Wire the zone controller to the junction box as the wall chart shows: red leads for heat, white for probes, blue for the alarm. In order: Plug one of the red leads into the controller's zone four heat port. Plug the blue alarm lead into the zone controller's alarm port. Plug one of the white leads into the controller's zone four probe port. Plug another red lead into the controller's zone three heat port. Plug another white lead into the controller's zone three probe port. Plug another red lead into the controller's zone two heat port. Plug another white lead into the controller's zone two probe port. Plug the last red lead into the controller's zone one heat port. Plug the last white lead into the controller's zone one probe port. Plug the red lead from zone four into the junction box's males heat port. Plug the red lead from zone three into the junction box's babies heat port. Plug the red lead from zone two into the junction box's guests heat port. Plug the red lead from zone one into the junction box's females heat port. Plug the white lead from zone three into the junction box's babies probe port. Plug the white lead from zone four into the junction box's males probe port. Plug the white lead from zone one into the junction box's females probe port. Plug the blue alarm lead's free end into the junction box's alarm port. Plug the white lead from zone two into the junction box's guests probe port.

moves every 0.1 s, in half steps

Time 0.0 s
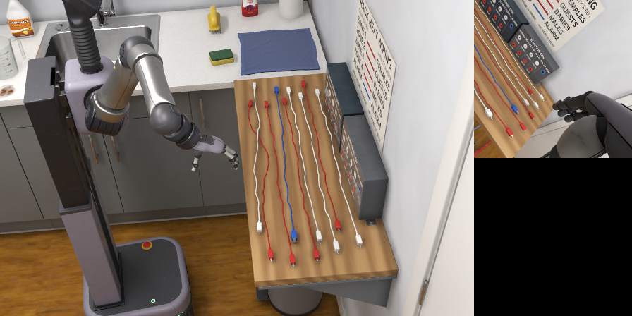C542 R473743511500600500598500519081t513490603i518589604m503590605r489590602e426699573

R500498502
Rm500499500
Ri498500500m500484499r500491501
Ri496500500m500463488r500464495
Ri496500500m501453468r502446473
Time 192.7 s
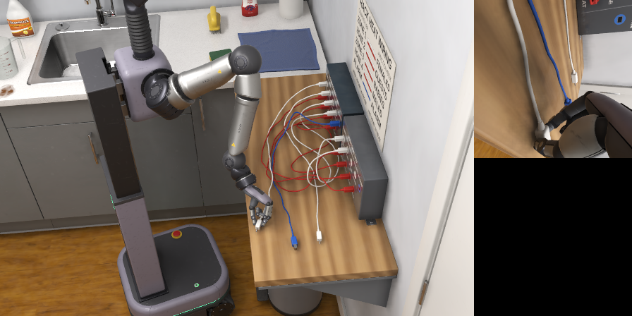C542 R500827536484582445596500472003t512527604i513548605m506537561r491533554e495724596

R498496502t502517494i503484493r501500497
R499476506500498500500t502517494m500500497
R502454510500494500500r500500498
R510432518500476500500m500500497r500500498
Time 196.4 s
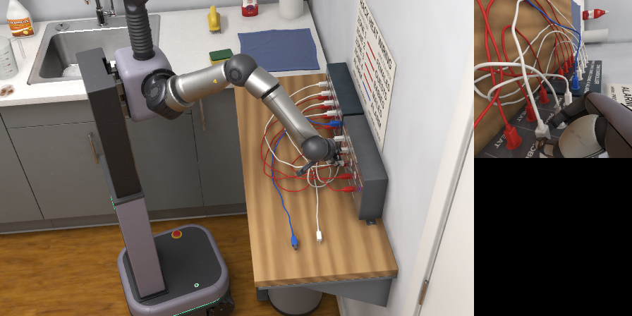C542 R561803572557582503495500600003t513527604i514548605m506538552r492536547e492723584

R509498504
R511498504
R513498503
R513498503
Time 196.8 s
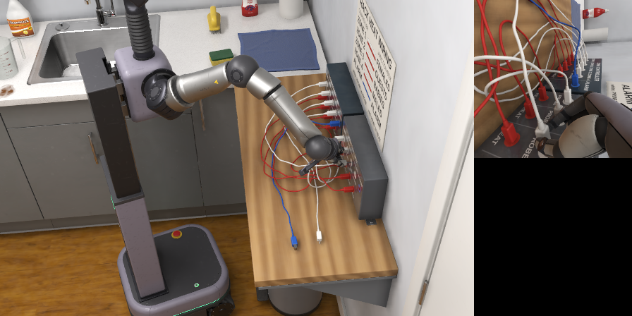C542 R564803573557582503495500600003t513527604i514548605m506538552r492536547e493724584

R513498501
R508498500
R506498501
hold
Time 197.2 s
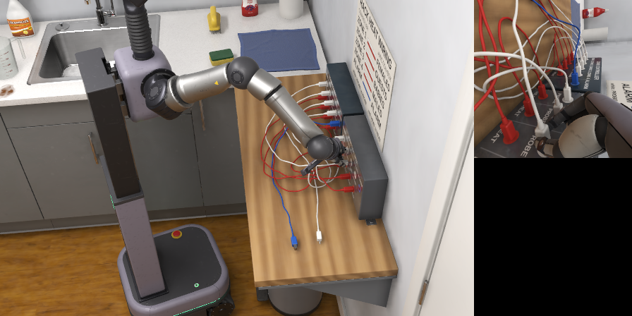C542 R565803573557582503495500600003t513527604i514548605m506538552r492536547e493726584

hold
R506500501498500500500t502520492i503481492
R509500502496498501500t504530485i506472484m500500501
R515498501494494499500t504532483i506470482
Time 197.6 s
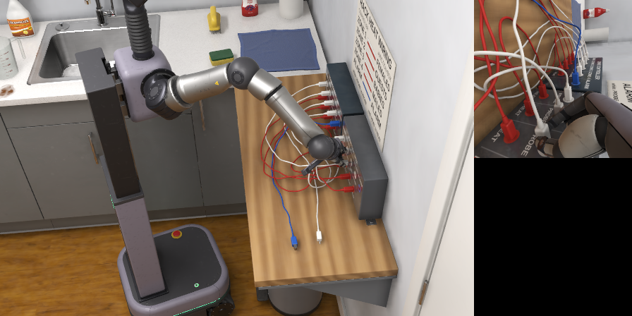C542 R565803573556582502495501600003t514528604i514549605m506538553r492536547e494726585

R519498502492490500500i506469481
R523500501492488500500
R527500502491488498500m500500499
R531500503493490497500
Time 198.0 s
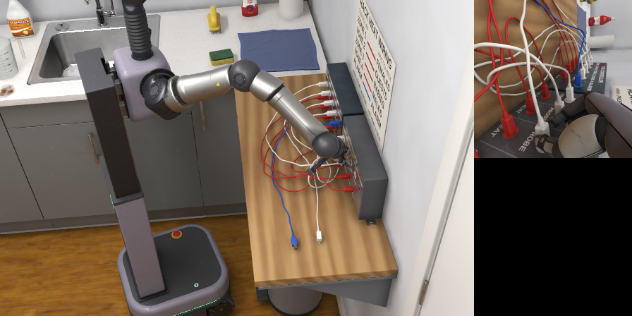C542 R567803573556583503487506599002t516529604i514549605m506538553r492536547e495729585

R533500503495492497500
hold
hold
hold
hold
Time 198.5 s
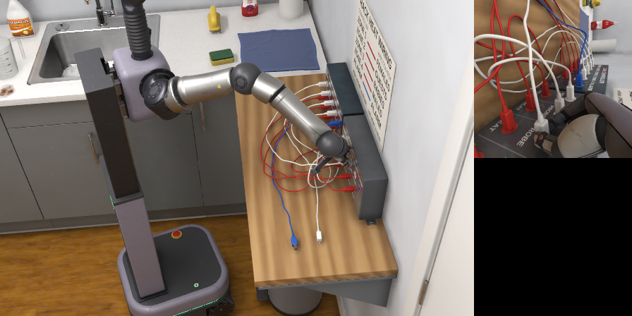C542 R569802573556583503484507599001t519530603i514549605m506538552r492536547e496731585

R513502503502506500500t499516494i503482493
R507500503506510499500t499500500i500499500
R500500502508514500500t499498500i499501500
R494500501508514500500t499498500i499502500
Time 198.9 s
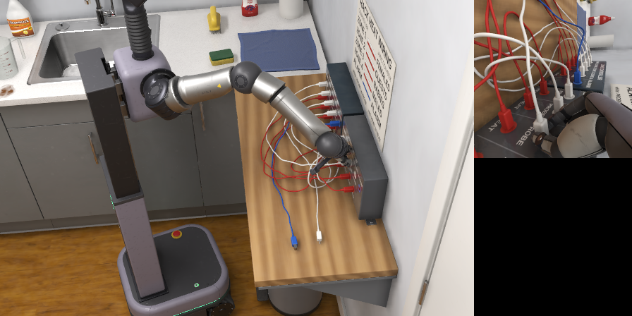C542 R569802573557582503489504599004t519528603i514552606m506538552r492536547e496730585

R490498502506512501500t499497499i499503499
R484492502506510499500t498495500i499505499m500500502r500499502
R472476492504512499500t496494501m500499505r500498505
R454462479502518500500t495496501r500498506
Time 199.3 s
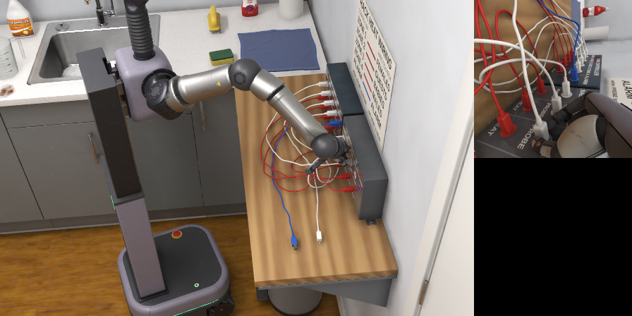C542 R568802573557582502495501600009t518525603i513555605m506538553r492536548e494726585

R440468460500532500500t496498501m500500505r500499505e457436493
R430486444500546500500r500500504e454438488
R433506437500556500500m499501503e458450487
R437516436500560500500m499500502r500500502
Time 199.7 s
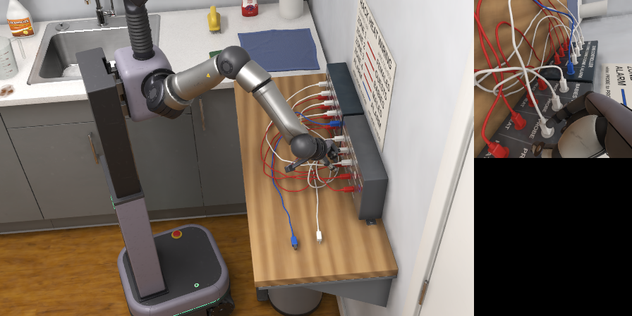C542 R557798563556582489520500598013t513521604i513557605m506537559r492534554e486715583

R444520441498560500500
R449520446498560500500m500500501
R451518447498562500500m500500501
R451518447500562500500
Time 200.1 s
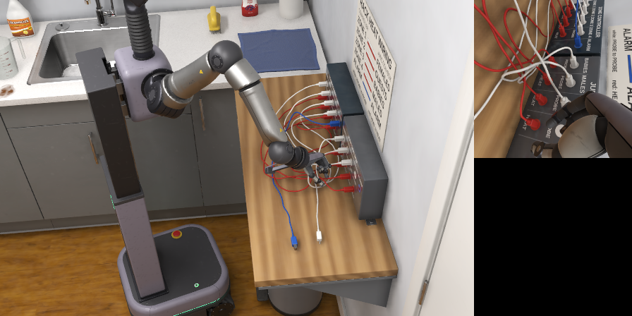C542 R547802552548582469554500584013t513522604i513557605m505537561r492534555e482711582

R454518449500562500500m500500501
R454520449500560500500m500500501
R453520447498560502500
R453522445498560502500m500500501
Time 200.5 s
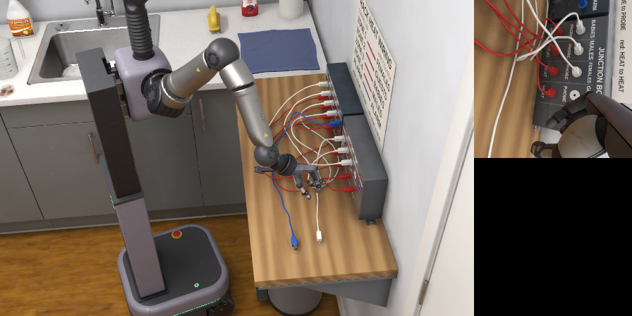C542 R539806542534582454581500559013t513522604i513557605m505537561r492534555e480709583

R452522441498562500500
R451526437500562500500
R452534431500562498500
R450542425500558500500
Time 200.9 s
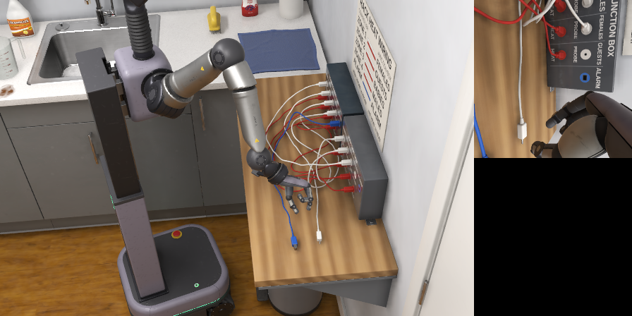C542 R530810531515582445597500526013t513522604i513557605m505537562r492534555e484712585

R460552431498542500500
R473552443498524500500
R486538464
hold
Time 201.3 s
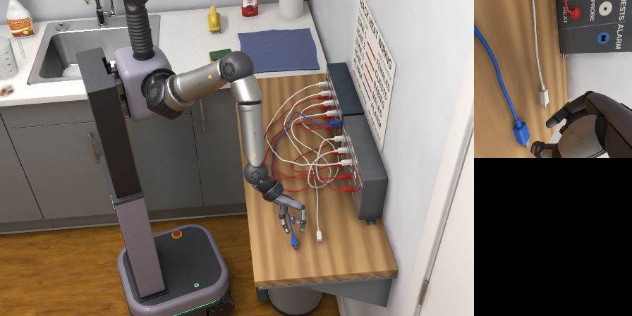C542 R524819520503582443600500507013t513522604i513557605m505537562r492534555e489720582

hold
hold
hold
hold
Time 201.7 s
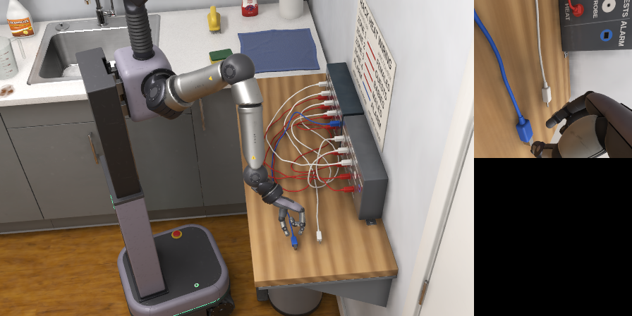C542 R524820520503582443600500506013t513522604i513557605m505537562r492534555e490721581

R498518502
R498534502t499504500i500497500
R498542502i500496500
R498536500t500504500i500496500
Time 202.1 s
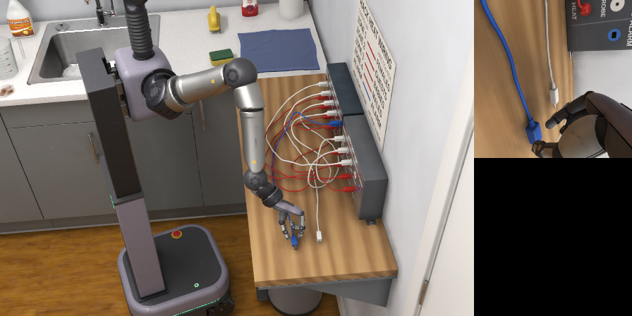C542 R524824520503582443600500506010t513524604i513555605m505537562r492534555e492725581

R498524502t500504500i500496500
Rt500504500i500496500
R498502502t500504500i500496500
Rt501503499i501496499
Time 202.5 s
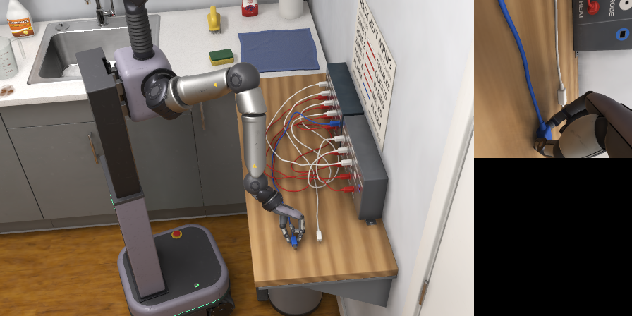C542 R524827520504582443600500507006t512527605i513553606m505537562r492534555e493727580

Rt501509497i501490497m500500498r500500498
R498496502500498500500t502514495i503485494m500500497
R499478506497496503500t502516494i503484494r500500497
R500458510491492506500t501514496i502486495m500500497
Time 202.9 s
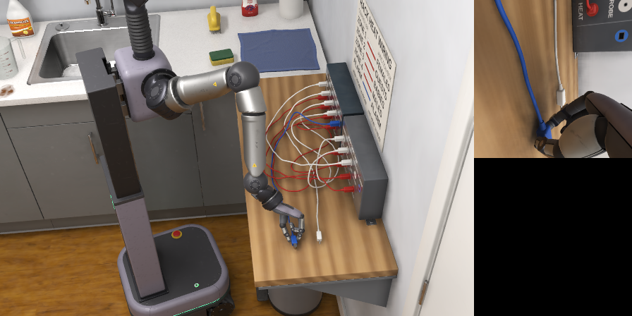C542 R524826520504581442600501508004t513528604i514551605m505537559r492534553e493727580

R504444516481482517500t501509497i501491497r500500498
R509440521473474525500t501507498i501493498m500500497r500500498
R514446524466468530500r500500498
R518454527462466533500m500500498r500500498
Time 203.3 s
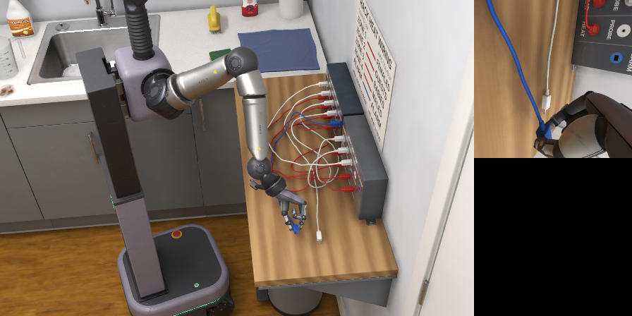C542 R526816523503571430596518522005t513527604i513552605m505537556r492534551e493721590

R521462528462464533500m500500498r500500498
R523468528462464533500
R525472527462466533500
R525476527462466533500m500500498r500501499
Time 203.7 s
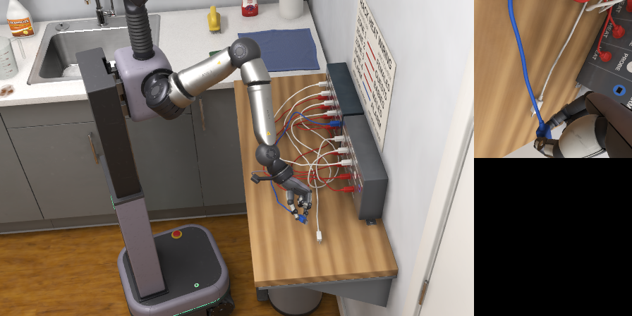C542 R530810527507554416584543534005t513528604i513552605m505537555r492534549e495723604

R527482529462466533500
R527486529462464533500
R527488529462464533500
R527488529462464533500
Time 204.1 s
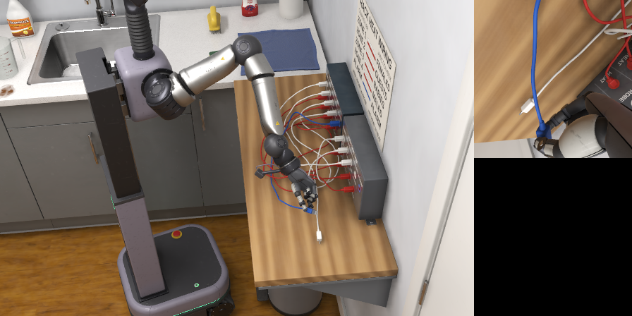C542 R535808531515539409567563538005t513528604i513552605m505537553r492535548e496728616

R529490528462466533500
R529490528462466533500
R528492526462466531500
R528492526462464531500
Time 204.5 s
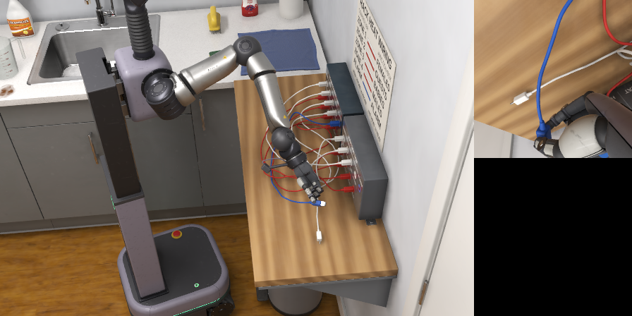C542 R541806536530520407542585532005t513528604i513552605m505537553r492535548e496735626

R530490526462464533500
R531490528462464533500
R533490529462464533500
R537492529462466533500
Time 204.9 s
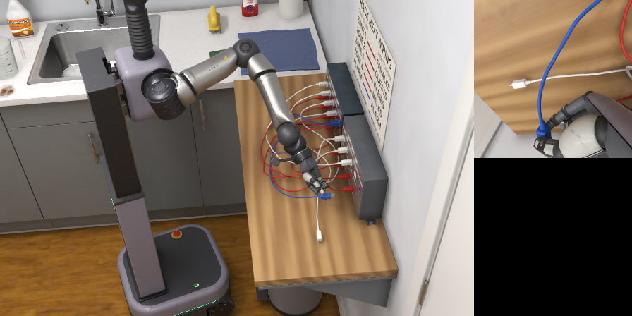C542 R548804541548507412518597518005t513528604i513552605m505537553r492535548e495741633

R547496528462466531500
R555500527466468530500
R564504520476478522500
R565504514488488511500t501508498i501492498r500501499
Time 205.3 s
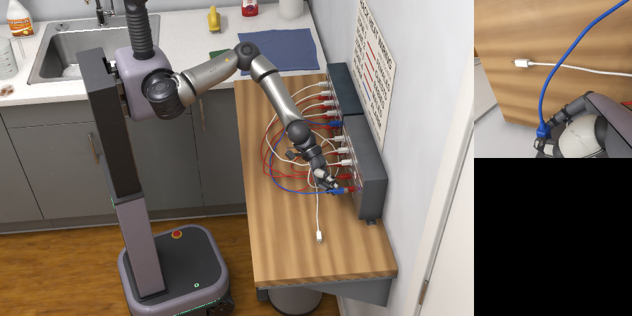C542 R558804545561501421500600501005t513528604i513552605m505537553r492535548e495744634

R549500507t501510497i501490497
Rt501512496i501488496
Rt501510497i501490497
Rt501507498i501492498
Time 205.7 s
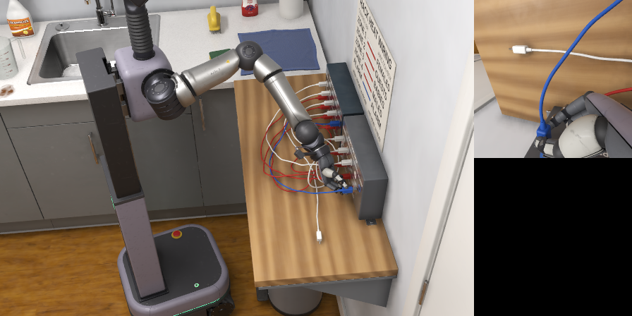C542 R563804545562500422499600500004t513528604i513552605m505537553r492536547e497740628

hold
hold
hold
hold
R496498501
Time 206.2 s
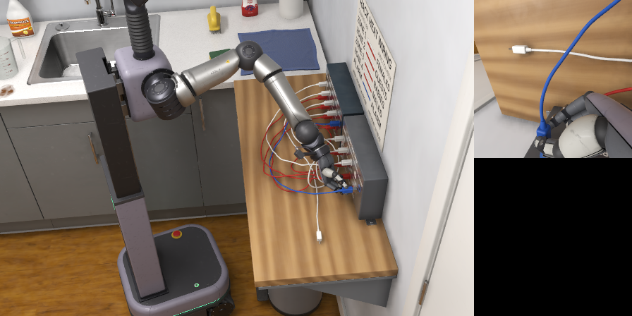C542 R563804545562500422500600500004t513528604i513552606m505537553r492536547e497740628

hold
R496498501
hold
hold
hold
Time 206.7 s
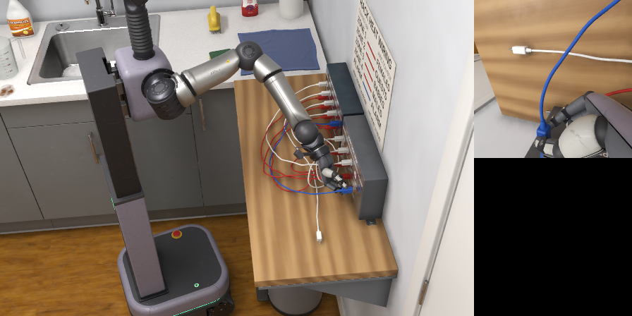C542 R563804545562501422500600500004t513528604i513552606m505537553r492536547e497740628

R498496500498496509500
R498496502495490515500
R503494503495490513500
R507496503t499506498
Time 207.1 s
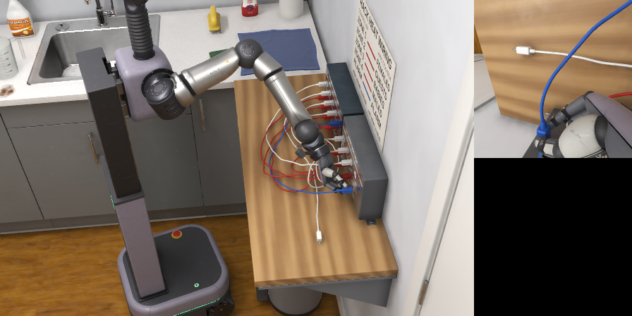C542 R563804545564503423494600499004t514528604i513552606m505537553r492536547e497735624

R511496504
R513498503
R515498503
R513498503
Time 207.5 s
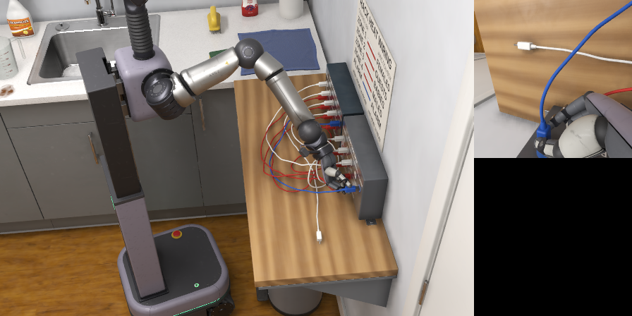C542 R565804546565503424492600497005t513528604i513552606m505537553r492536547e497732618

R511496504
Rt500509498i502490497
Rt500510497i502488496
Rt499512497i502487495
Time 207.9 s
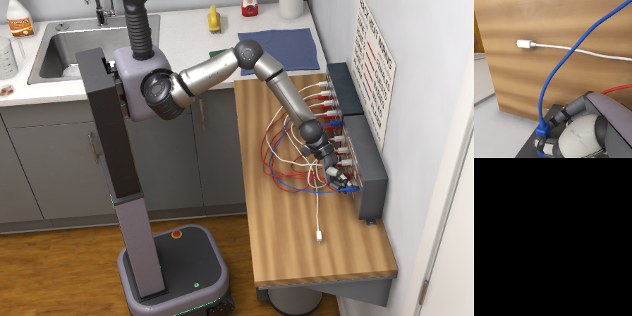C542 R566804546565503424492600498004t514528604i513552606m505537553r492536547e497731616

Rt499513496i502485494
Rt499515495i502484494m500501500
Rt500520492i504480491
R507498503498500502500t502530486i506471485
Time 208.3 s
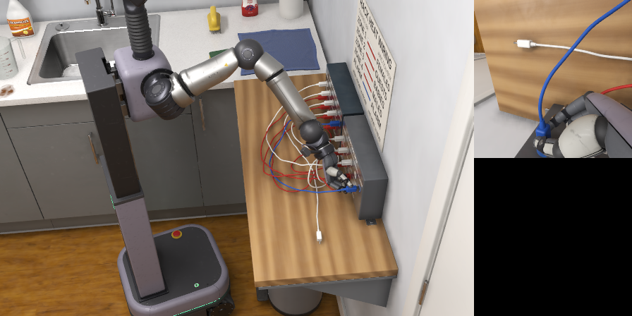C542 R566804546565503424492600498004t514528604i513551605m505538553r492536547e497731616

R509498504497500503500t502532484i507469483
R513500505493498506500i507469482
R517500504492498510500
R522500505490498512500
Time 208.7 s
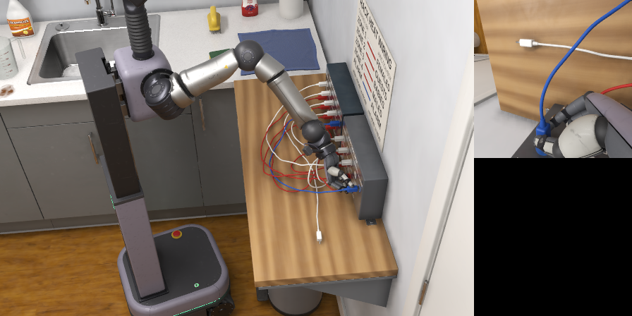C542 R567804546565503424489599494003t515529604i513551605m505538553r492536547e498730612

R526498504490498512500
R530498506492498508500
R530498506495498505500
R526500504t498530484
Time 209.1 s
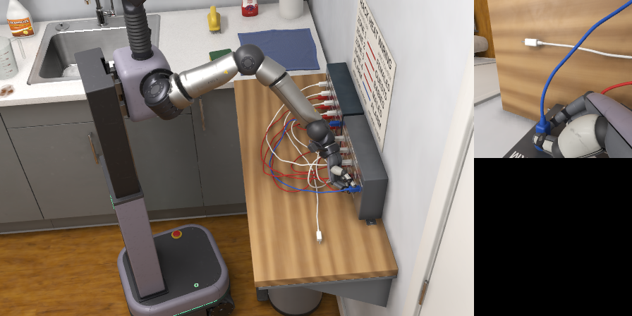C542 R569804546565503424483598490002t518530604i513551605m505538553r492536547e498731607

R521498503t500531483
hold
hold
hold
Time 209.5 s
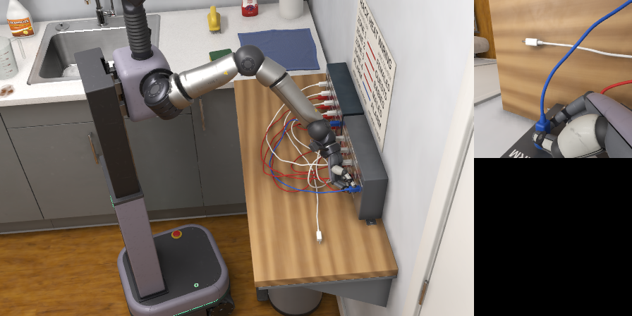C542 R570804546565504424482598489002t520531603i513551605m505538553r492536547e498731606

R513500501503498495500t498523489i505475488
R506498501506498490500t499508497i502491497
R500498500510498488500t500499500i500501500
R496498501511500487500t500498500i500502500
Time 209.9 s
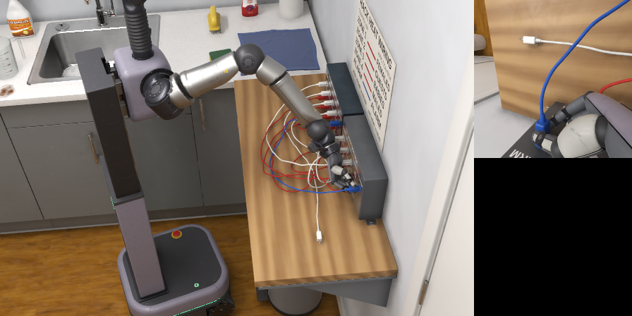C542 R570804546565503424486599492003t520530603i513553605m505538553r492536547e498730609

R492498500510500488500t499497500i499502500
R487498505508500490500t499497500i499502500
R475492526506502492500i500502500
R465482545506506492500i500501500
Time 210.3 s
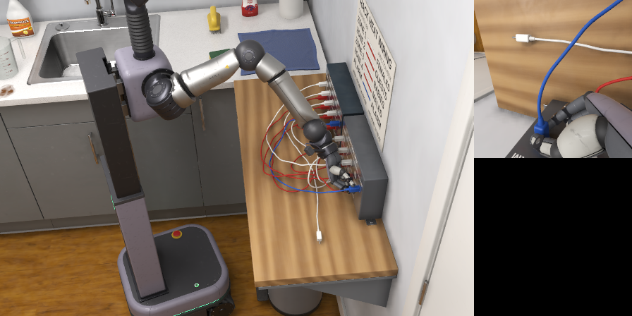C542 R568804547565503424492600497008t519526603i512556605m505538553r492536547e497730614

R457466545515516484500t497497501m500499503r500499503
R454452531525526476500t496497501m500499506r500499504
R451450511532532470500t495497501m500498504r500499504
R450458497534536468500t496498500m500498504r500499505
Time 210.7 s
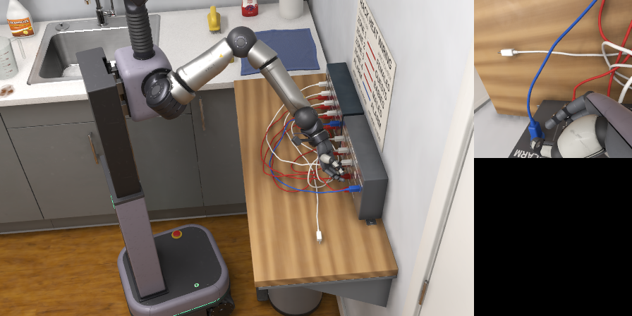C542 R562798553558505419502600508010t516524604i513556605m505537557r492535550e491722620

R450470487534538468500m500499503
R451476484534538468500r500499503
R451484484535536465500t499500500m500500502
R451488482535536465500
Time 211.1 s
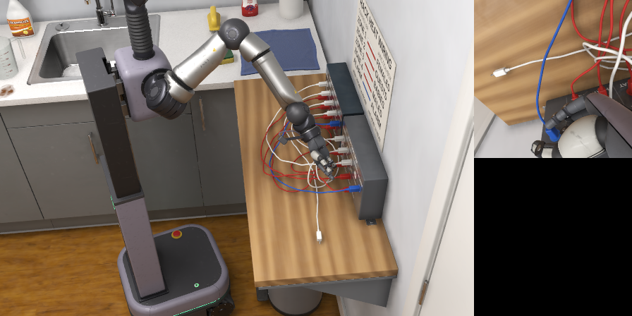C542 R552793550538515409528592527011t513522604i513556605m505535560r492534555e487716621

R452492480535536465500m500501501
R454494480534536468500m500501501
R458496477534536468500
R459498474534536468500m500501501
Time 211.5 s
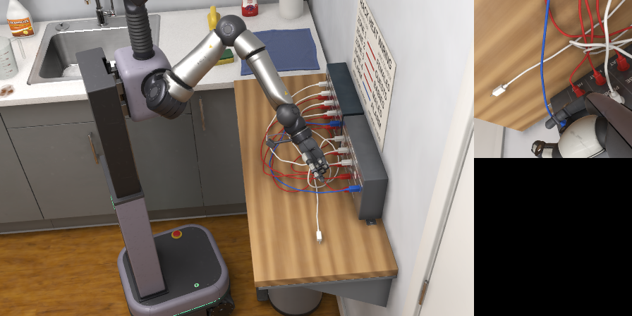C542 R543793546523528407552577536011t513523604i513556605m506536561r492534555e485714622

R462502470536536467500
R466506469535536465500
R471508463533536466500
R479512460534536468500
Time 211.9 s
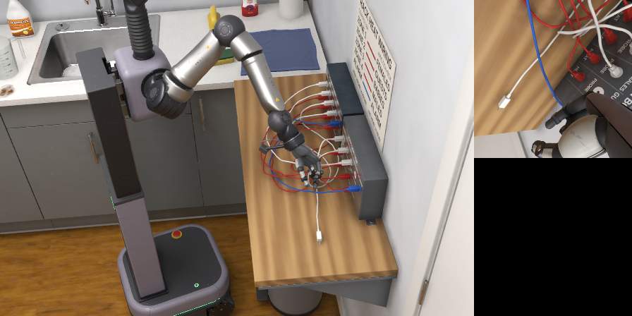C542 R538794541511543410572559537011t513523604i513556605m506537562r492534555e484711616

R488516458534536468500
R498522455536536467500e512502434
R506526456533536466500e514510433
R511530457533536466500e513514429
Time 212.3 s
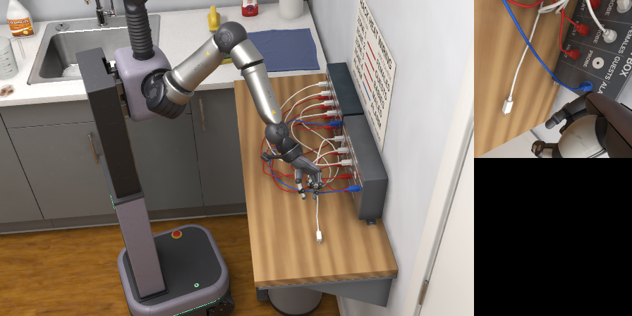C542 R536799533502561421590533527011t513523604i513556605m506537562r492534555e486711605

R516536460533536466500e515520429
R516544462534536468500e517528431
R517556467534536468500
R518566471532532470500
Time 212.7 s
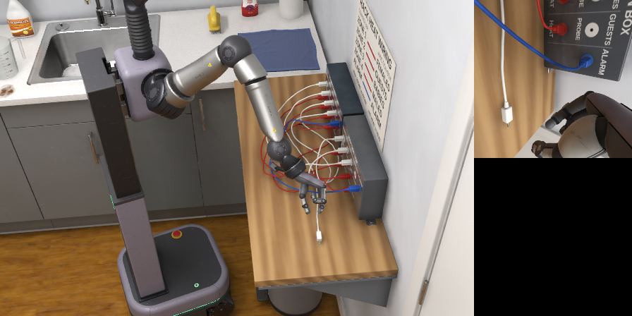C542 R539807526499576435599510511011t513523604i513556605m506537562r492534555e489715593

R519570477522522479500
R519568483
R513548493
R506524499500500498500
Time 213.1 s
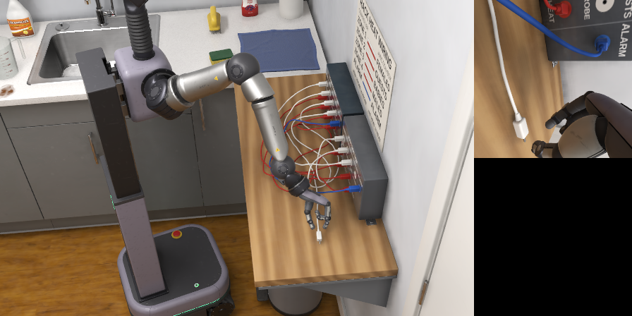C542 R543819523500582443600501501011t513523604i513556605m506537562r492534555e494725587

hold
hold
hold
hold
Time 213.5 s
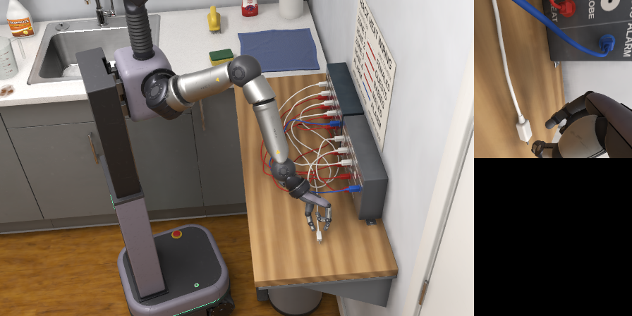C542 R543820523501582443600500502011t513523604i513556605m506537562r492534555e494726586

hold
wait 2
R501516504500502500500
R501532504t500504500i500495500
R500542502
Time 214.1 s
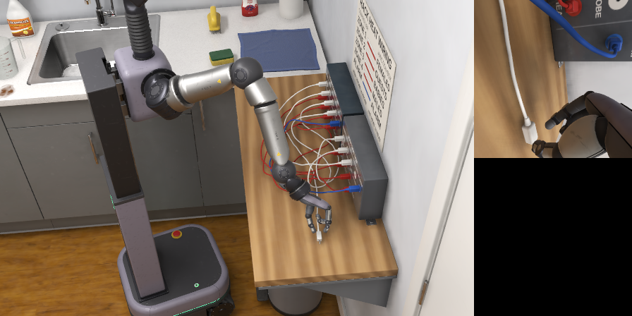C542 R543823523500582443600500501009t513524604i513554606m506537562r492534555e495728587

R498538500500502500500t500504500i501494500
R496524501t500504500i501494500
Rt500504500i501494500
Rt500502500i500496499
